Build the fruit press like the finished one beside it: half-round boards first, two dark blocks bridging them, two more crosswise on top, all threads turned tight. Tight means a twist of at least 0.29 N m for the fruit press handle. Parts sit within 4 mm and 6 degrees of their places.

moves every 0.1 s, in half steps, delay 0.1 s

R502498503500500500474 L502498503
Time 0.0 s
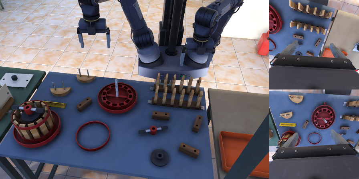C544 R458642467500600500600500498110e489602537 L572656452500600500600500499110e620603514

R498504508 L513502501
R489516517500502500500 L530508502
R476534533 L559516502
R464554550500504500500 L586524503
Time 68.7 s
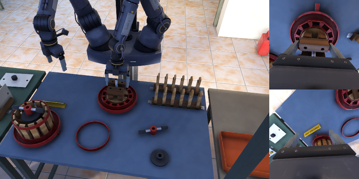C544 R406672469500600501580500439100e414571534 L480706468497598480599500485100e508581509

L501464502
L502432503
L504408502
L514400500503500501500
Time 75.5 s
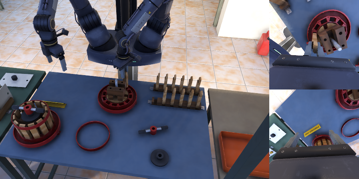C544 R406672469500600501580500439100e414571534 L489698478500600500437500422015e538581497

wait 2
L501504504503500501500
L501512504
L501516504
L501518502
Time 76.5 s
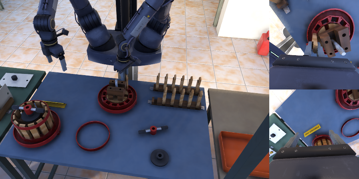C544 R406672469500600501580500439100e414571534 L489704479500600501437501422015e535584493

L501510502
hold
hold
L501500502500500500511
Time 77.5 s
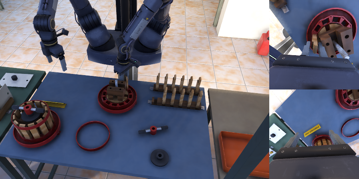C544 R406672469500600501580500439100e414571534 L489706478500600501438501422026e534585493

L501482502
L502462503
L502436503500498500500
L508420504500492500504
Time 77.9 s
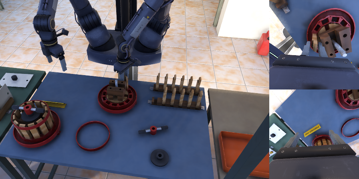C544 R406672469500600501580500439100e414571534 L489701479500600501438501422026e538582496

L521430506500474500500
L537458509500456500500
L551486512500438500500
L560500515500426500500
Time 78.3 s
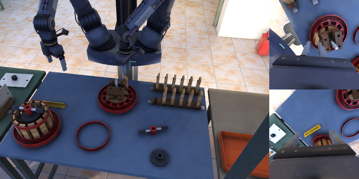C544 R406672469500600501580500439100e414571534 L494689480500600501456501410030e546576506

L563508516500420500500
L566508516500418500500
L565508514500420500500
L565508514500420500500
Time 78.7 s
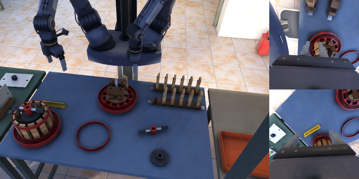C544 R406672469500600501580500439100e414571534 L507691482499600500511501401030e551573514

L565508514500420500500
L563508516499420498500
L563508516501422497500
L563508516502422499500
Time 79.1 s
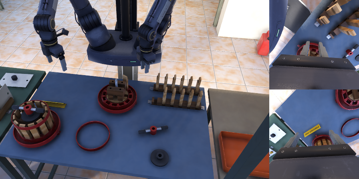C544 R406672469500600501580500439100e414571534 L520693485499600500563500422030e554572520

L565508514500420500500
L562506514500424500500
L552504513499436498500
L539506512500450500500
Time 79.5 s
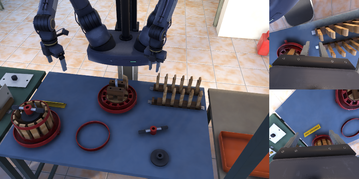C544 R406672469500600501580500439100e414571534 L533694488499600500594501466030e558571526

L524508508500470500500
L512510504500484500500
L504508502
hold
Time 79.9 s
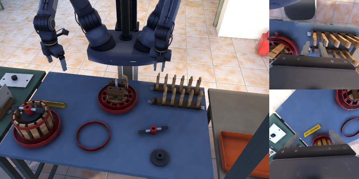C544 R406672469500600501580500439100e414571534 L537696489499600500599501485030e558571525

hold
hold
L501516502
L501536502500502500500
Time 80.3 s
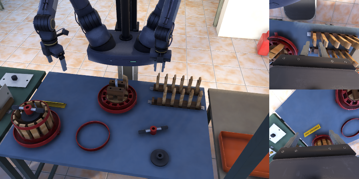C544 R406672469500600501580500439100e414571534 L537697489499600500599501485030e558571524

L501556502
L501566502
L501554504
L501536504500500500470
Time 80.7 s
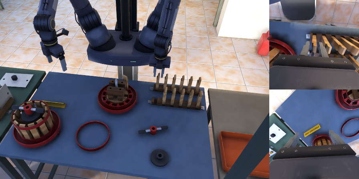C544 R406672469500600501580501439100e414571534 L537709489499600500599501484030e550576508

L501516502
L500508500
hold
hold
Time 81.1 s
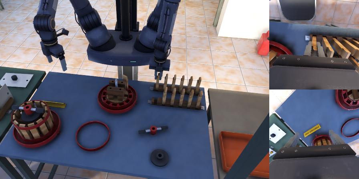C544 R406672469500600501580500439100e414571534 L537712489500600500599500484015e548577505

hold
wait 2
L501482502
L498464501500504500500
L492444498500516500500
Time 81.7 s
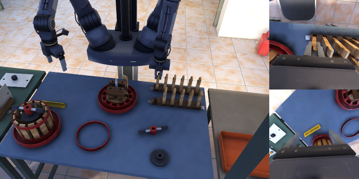C544 R406672469500600501580500439100e414571534 L537708489500600500599500484015e551575509

L483438492500534500500
L471450486500554500500
L463474481500570500500
L460490479500576500500
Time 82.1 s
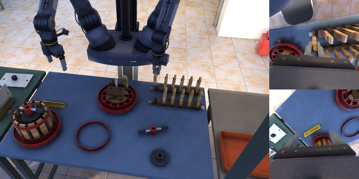C544 R406672469500600501580500439100e414571534 L532699486500600500587500451015e556573518

L458494480500578500500
L456494481498580501500
L458494480498580501500
L458494480500580500500
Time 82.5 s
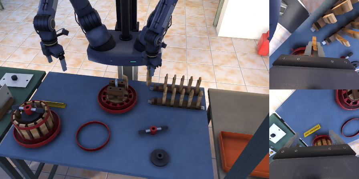C544 R406672469500600501580500439100e414571534 L523698482500600500548500412015e555574513

L457494478500580500500
L457494478500580500500
L458494480498580501500
L459494482500580500500
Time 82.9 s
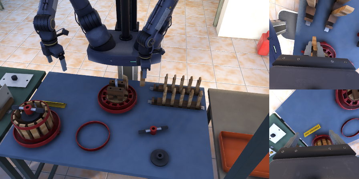C544 R406672469500600501580500439100e414571534 L514697477500600500493500400015e553577507

L458494480500580500500
L460494479500578500500
L460494479498578501500
L458494480498580501500
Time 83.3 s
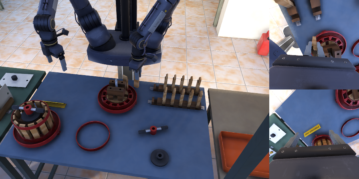C544 R406672469500600501580500439100e414571534 L506696472501600500440500420015e552581500

L459496482500576500500
L465496483500568500500
L471500486500554500500
L483510492498536501500
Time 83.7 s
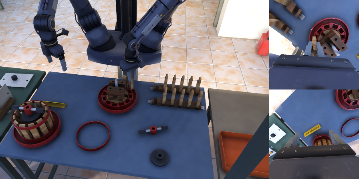C544 R406672469500600501580500439100e414571534 L498695468501600500410501457015e551585494

L493518497500516500500
L500512500
hold
hold
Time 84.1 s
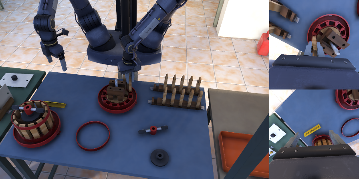C544 R406672469500600501580500439100e414571534 L497698468501600500407501463015e550586492

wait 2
L502506503
L502512503500502500500
L502516503
L501516502
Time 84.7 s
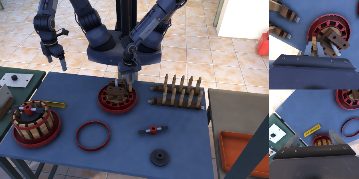C544 R406672469500600501580500439100e414571534 L497700468501600500407501464015e549587490

L501520502
L499522503
L499522503
L501518502
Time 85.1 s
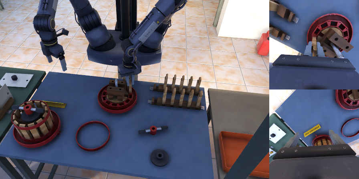C544 R406672469500600501580500439100e414571534 L497704468501600500407501464015e547589488

L501510502
hold
hold
L501500502500500500510
L501500502500500500504
